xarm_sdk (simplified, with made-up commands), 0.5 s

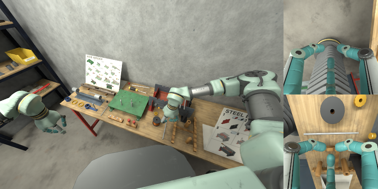R 411 -240 923, 0 0 -100, 48 -88 0, 22, tips 0 -19 133, 16 9 133, -16 10 133. L 420 395 987, 1 0 -100, 97 -24 0, 32, tips 0 24 146, 20 -12 146, -21 -12 147. Base. Camera 105 -12 1520, 69 -12 -72, -16 -99 0
right.set_servo_cartesian([410.9, -240.2, 922.6, -180.0, -0.1, 28.6])
right.set_gripper_position(131)
right.move_thumb(0.0, -19.2, 132.9)
right.move_index(16.2, 9.4, 132.9)
right.move_middle(-16.3, 9.5, 132.8)
left.set_servo_cartesian([419.8, 394.5, 986.9, 179.7, -0.2, 76.0])
left.set_gripper_position(191)
left.move_thumb(0.0, 24.2, 146.3)
left.move_index(20.4, -11.9, 146.2)
left.move_middle(-20.9, -11.8, 146.7)
base.move(0.0, 0.0, 0.0)

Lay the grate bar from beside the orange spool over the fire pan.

right.set_servo_cartesian([411.9, -239.7, 827.9, -179.9, -0.5, 29.8])
right.set_gripper_position(136)
right.move_thumb(0.0, -19.4, 132.9)
right.move_index(16.4, 9.4, 132.8)
right.move_middle(-16.8, 9.7, 132.4)
left.set_servo_cartesian([420.0, 394.2, 986.9, 179.8, -0.2, 76.0])
left.set_gripper_position(193)
left.move_thumb(0.0, 24.5, 146.1)
left.move_index(20.6, -12.6, 146.0)
left.move_middle(-20.8, -11.7, 146.8)
